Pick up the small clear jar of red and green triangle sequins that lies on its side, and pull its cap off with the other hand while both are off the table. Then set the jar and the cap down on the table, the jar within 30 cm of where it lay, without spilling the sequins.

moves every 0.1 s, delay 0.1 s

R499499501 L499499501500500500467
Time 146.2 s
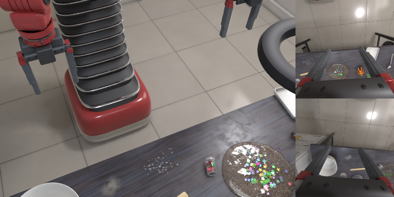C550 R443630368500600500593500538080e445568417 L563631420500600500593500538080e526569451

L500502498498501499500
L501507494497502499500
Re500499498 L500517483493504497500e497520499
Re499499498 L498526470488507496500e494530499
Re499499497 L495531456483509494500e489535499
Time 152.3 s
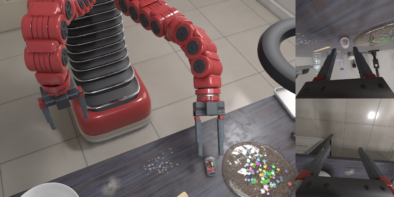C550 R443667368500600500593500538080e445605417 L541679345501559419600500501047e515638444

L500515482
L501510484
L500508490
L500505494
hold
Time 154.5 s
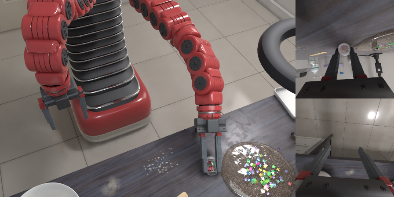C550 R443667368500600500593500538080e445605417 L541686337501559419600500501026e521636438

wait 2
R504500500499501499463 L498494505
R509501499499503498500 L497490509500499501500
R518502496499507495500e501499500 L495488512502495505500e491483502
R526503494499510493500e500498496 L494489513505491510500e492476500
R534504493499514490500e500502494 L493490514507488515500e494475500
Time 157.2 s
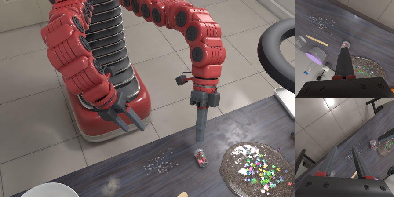C550 R489671364544590500587458474043e448612413 L534677356494581441564548559000e515626441

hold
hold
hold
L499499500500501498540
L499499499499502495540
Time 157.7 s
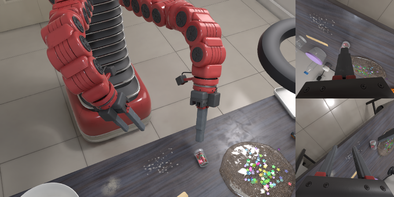C550 R489671364544590500587458474043e448612413 L534677356494581441565548559000e515626441

L499500498499505491540
L499500496498508486540
L499501495498510482531
L499502495498511480500
L499500494497512479500
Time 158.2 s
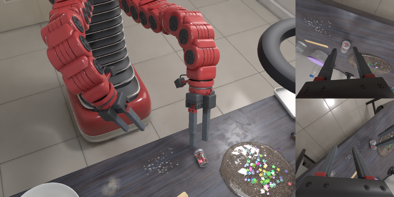C550 R489671364544590500587458474043e448612413 L534678355501580440577538552047e513631440

L499502495497512478500
L500499495496512478500
L500501497497512479500
L501498497497511481500
L501500498498509483500
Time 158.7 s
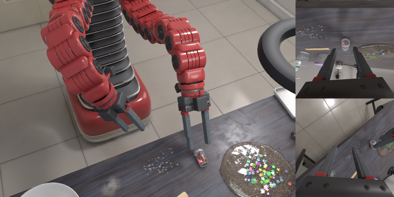C550 R489671364544590500587458474043e448612413 L534678353514575435592514537047e509642442

L501499498498507487500
L500499499499505491500
hold
hold
hold
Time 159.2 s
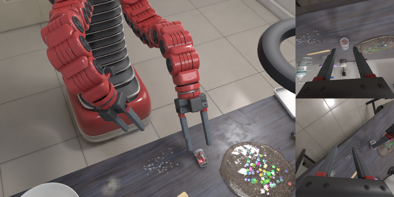C550 R489671364544590500587458474043e448612413 L534678352520571432596501528047e508648443

hold
hold
hold
L501499500
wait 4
L501503497499500499500
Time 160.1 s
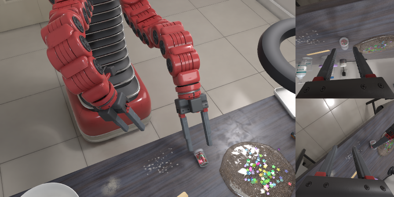C550 R489671364544590500587458474043e448612413 L534678352520571432596500528047e508648443

L502507492
L504513488
L505515485
L505513486
L503511488
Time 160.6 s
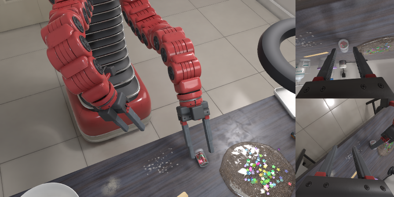C550 R489671364544590500587458474043e448612413 L536683347520571432596500528047e507647441

L502507491
L501506495
hold
hold
hold
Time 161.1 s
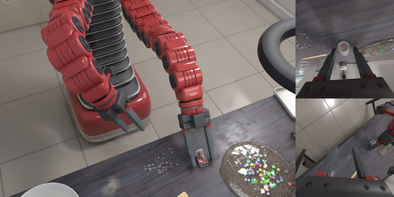C550 R489671364544590500587458474043e448612413 L537686344520570432596500528047e506644438

L500499501500500500460
L500499501500500500460
L500499501500500500460
L499499501500500500460
hold
hold
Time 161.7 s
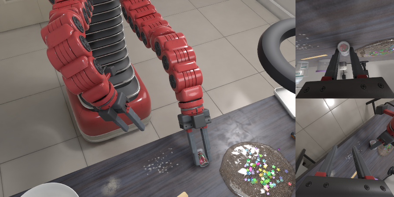C550 R489671364544590500587458474043e448612413 L537686344520570432596500528026e506644438

hold
hold
R501498502 L499495504500500501500
R503498503501501500500e501504498 L498491507501499502500
R506496505502502499500e500504495 L496488510502496506500
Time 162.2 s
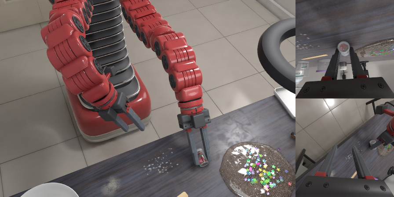C550 R489671364544590500587458474043e448612413 L536686344520571432596500528026e506644438

R510495506504503498500e500503495 L495487511503492511500
R514492507505504497500e501496496 L494488513504489516500
R517492509506506496500e502495497 L494489515506487519500
R520490511507507496500e503496497 L493491515506486520500
R522489512508508496500e503497495 L493491516507486520500
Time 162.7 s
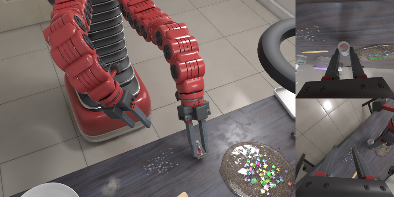C550 R494669366547588503584457467043e448613412 L534682349515577438590515540026e506638438

R523488511509508495500e502499495 L492491516507486520500e508464497
R523489511509509495500e501499494 L491492517507486520500e511470496
R523490511509509495500e502501495 L492492517507486520500e516481498
R522491510509508495500e501503495 L494492517506486520500e520487501
R521492510509508494500e500504495 L494492517506486520500e522488501
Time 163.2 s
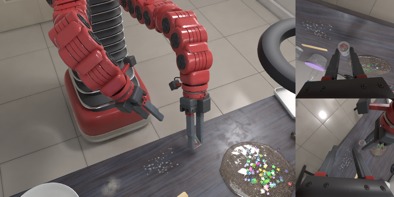C550 R503665370553585508576457452043e450613411 L531679355504585448574533559026e509626437

R520493510509508494500e499506495 L493493516506487521500e522487501
R518493509510509494500e499506496 L494494516506486521500e525488502
R518493509510509495500e501503497 L494494516506486521500e525490504
R517494509510509495500 L494494516506486521500e524490504
R516494508509508495500e502503499 L495495516506487521500e524491506
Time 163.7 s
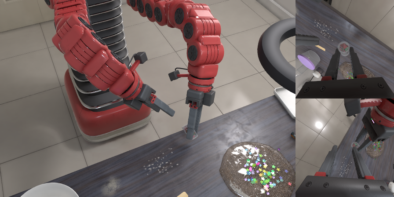C550 R512663373560579512566459438043e450615410 L529677361489589455549544575026e517623438

R515495507509508495500e501507499 L495495515506487520500e525491505
R514495507509508495500e501508499 L495496515506487520500e525495506
R513496506509509495500 L496496515506486520500e524491506
R512496506509509495500 L496497514506486521500e523493507
R512496506509509494500 L497496513506486521500e523493508
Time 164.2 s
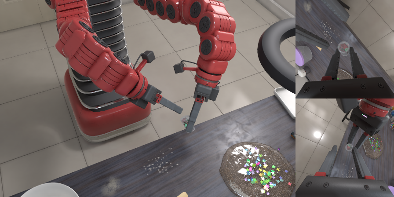C550 R518661375567573514556463425043e451618410 L528676367473587459521547586026e526622440

R510497505509508495500 L499497513506486520500e525499508
R510498504509508495500 L499498513506486520500e525499508
R508498503508508495500e501506501 L500498513506486520500e523496510
R506499503507507496500e499512501 L501499513506486521500e524499509
R505500503506506496500e498516499 L501500511506487520500e524504510
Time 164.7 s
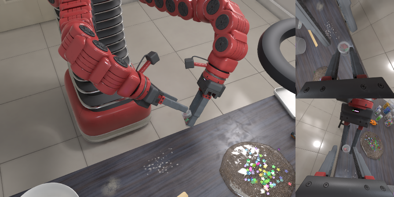C550 R522661376573566514544470416043e452619412 L528675371457581460490540591026e534622444

R504499502505505497500 L503498509505487519500e525508510
R503500502504504498500 L503499508505488518500e524509511
R502500502503503498500 L504499507504490514500e521509509
L502500505503493510500
R500499501502501499500 L500498503
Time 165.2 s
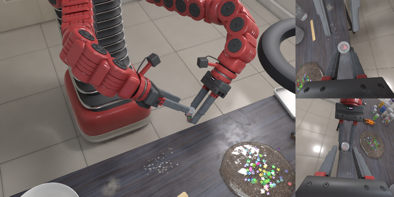C550 R524661377577563514538473411043e452624413 L529675374445572457467528590026e543625448

L499498503500498503500
hold
hold
hold
hold
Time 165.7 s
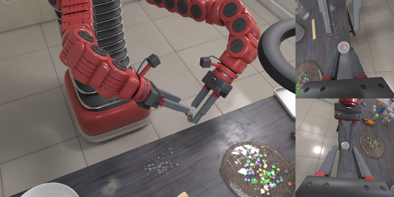C550 R524661376577562514537475411043e452623413 L530675374444570456463526589026e545627449

hold
hold
R498498503 L497498502
hold
hold
L498498502
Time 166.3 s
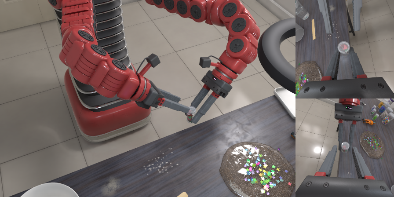C550 R523661377577562514537475411043e452624413 L529675375444570457463526589026e545627449

hold
hold
R499498501 L499498501500500500500
R500499501
R504502501
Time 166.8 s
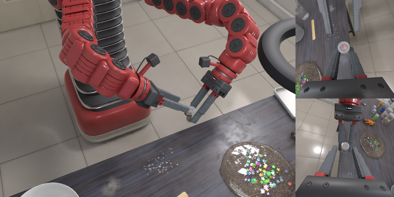C550 R523661377577562514537475411043e452624413 L529675375444570457463526589026e544628449

R507505502500500501500
R511508502
R512509503500501501500
R512508503
R510507502
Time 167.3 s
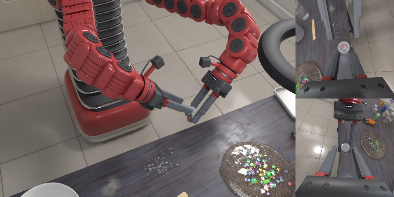C550 R527664377576563515537475411043e454624413 L529675374444570457463526589026e545627448

R508505501
R505504501500500500500 L498499502
R503502502
R502501503
hold
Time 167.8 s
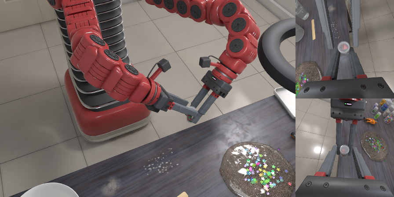C550 R530666377576563514537475410043e456624413 L529675375444570457463526589026e545627448

R500499502500500500460
R499499502500500500460
R499499501500500500460
R499499501500500500471
hold
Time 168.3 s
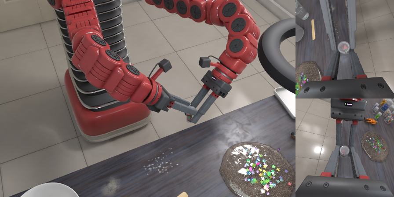C550 R530667377576563514537476410029e456624413 L529675375444570457463526589026e544627448

R499497502
R499496502
R498493503
R498491503
R498488504
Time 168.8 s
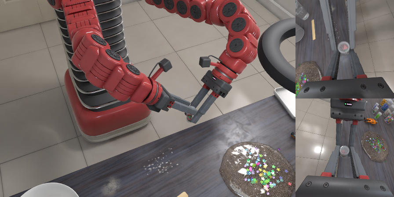C550 R530666377576563514537476410028e456624413 L529675375444570457463526589026e545627448

R498485505
R497483505
R496481505
R492486502e495497499 Le501498498
R489487500
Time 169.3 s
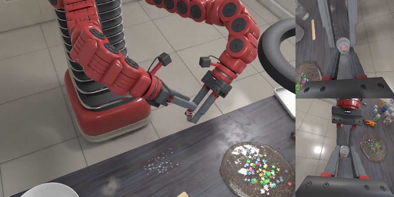C550 R530662379576563514537476410028e456622414 L529675375444570457463526589026e545627448

R490491499
hold
hold
hold
hold
